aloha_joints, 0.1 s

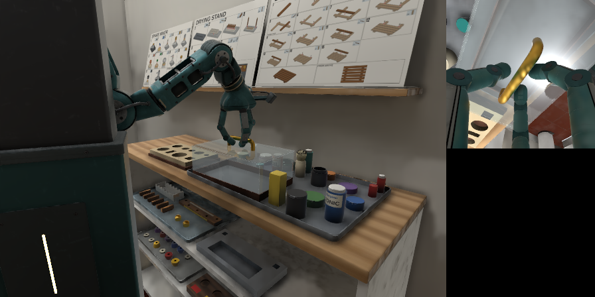R joints 93 10 115 21 -85 155, 106 -404 125, 4 -7 -100, -47 88 -8, 25, tips 0 -23 151, 17 10 150, -17 10 150. Torso joints 775. Camera -548 -149 287, 92 -29 -25, -30 -95 -1
[1.619, 0.169, 2.010, 0.369, -1.484, 2.709, 0.17, 0.000, -0.023, 0.151, 0.017, 0.010, 0.150, -0.017, 0.010, 0.150, 0.775]

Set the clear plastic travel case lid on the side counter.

[1.619, 0.168, 2.010, 0.369, -1.483, 2.709, 0.15, 0.000, -0.020, 0.150, 0.014, 0.008, 0.149, -0.014, 0.008, 0.149, 0.775]
